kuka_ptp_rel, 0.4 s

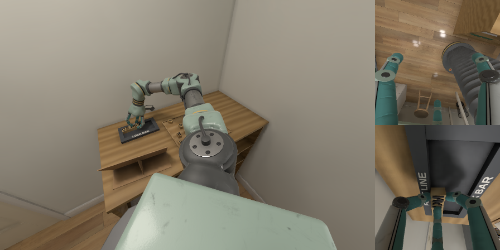R joints 80 73 -93 73 -96 71 48, 513 -540 886, 28 20 -94, -32 94 11, 30, tips 0 -23 146, 21 14 147, -18 10 145. L joints 103 39 -82 115 -118 125 -55, 423 161 1088, 0 0 -100, 0 -100 0, 142, tips 0 82 147, 71 -41 147, -71 -41 147. Torso joints 375. Base. Head -74 43. Camera 48 -81 1415, 20 -70 -68, -96 -27 0

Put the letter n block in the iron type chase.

R: PTP_REL {A1 0.28, A2 -0.10, A3 0.03, A4 -0.19, A5 -0.12, A6 0.39, A7 -0.16}
R: GRIP(35.8)
R: SET_thumb({thumb_x 0.0, thumb_y -6.1, thumb_z 0.4})
R: SET_index({index_x 5.8, index_y 5.0, index_z 1.5})
R: SET_middle({middle_x -2.7, middle_y 1.1, middle_z -0.1})
